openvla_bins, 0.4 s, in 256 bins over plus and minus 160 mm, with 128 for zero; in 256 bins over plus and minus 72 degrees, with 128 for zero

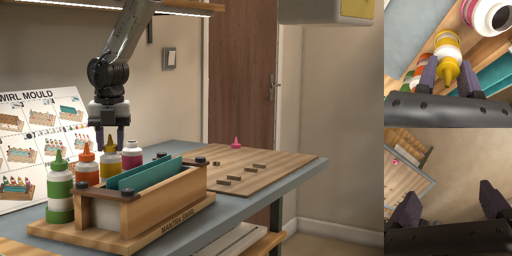R 505 -480 2019, 0 99 16, 92 -6 38, 94. L -194 40 1217, 0 98 22, 100 -1 5, 35. Base. Camera 388, 0 -99 -16

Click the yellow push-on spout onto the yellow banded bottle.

128 128 128 128 128 128 255 128 131 129 128 128 128 70 128 128 128
